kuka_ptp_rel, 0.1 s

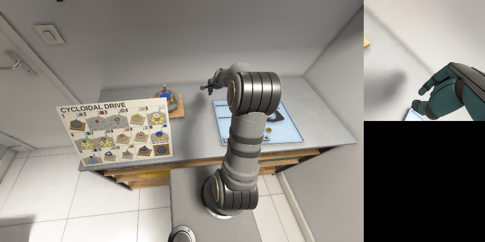R joints 5 26 -5 104 18 14 -19, 567 -61 110, 0 0 -100, 100 -10 0, 4, tips 13 28 103, 13 52 104, 5 36 61. Torso joints 531. Base. Head -6 57. Camera 10 151 691, 55 -6 -83, -10 -99 0

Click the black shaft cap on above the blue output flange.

PTP_REL {A1 -1.39, A2 1.38, A3 -3.40, A4 -0.85, A5 0.00, A6 -0.07, A7 3.36}
GRIP(11.6)
